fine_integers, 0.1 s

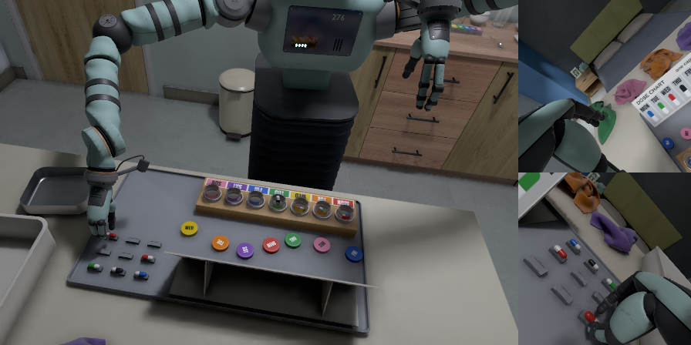R 553 -478 34, 0 0 -100, 99 -13 0, 6, tips 13 26 104, 13 52 105, 5 36 62. L 474 106 391, 0 0 -100, -100 0 0, 81, tips 13 10 103, 18 -89 104, 3 -90 105. Base. Camera 1042 -196 721, -71 5 -70, 0 100 7
55333,-47837,3362,-23618,-20659,-30,592,1290,2585,10390,1320,5235,10507,548,3640,6164,47392,10601,39071,22214,-22198,-29,8060,1270,1032,10331,1784,-8905,10426,344,-8954,10524,0,0,0

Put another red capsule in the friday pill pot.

55360,-47779,2537,-23630,-20664,-30,182,1295,2807,10402,1309,4851,10519,470,3699,6221,47390,10608,39074,22211,-22195,-27,8060,1270,1032,10331,1784,-8905,10426,344,-8954,10524,-13,-14,0
